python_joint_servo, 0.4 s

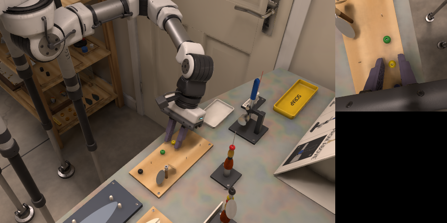R joints -78 89 94 120 73 76 63, 621 44 18, -9 -38 -92, -98 21 1, 26. Torso joints 634. Camera 897 -448 702, -36 61 -71, 86 50 -1
arm.servo_j([-1.359, 1.546, 1.647, 2.093, 1.270, 1.327, 1.097])
arm.gripper.move(0.026)
torso.move(0.634)

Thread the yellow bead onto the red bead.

arm.gripper.move(0.009)
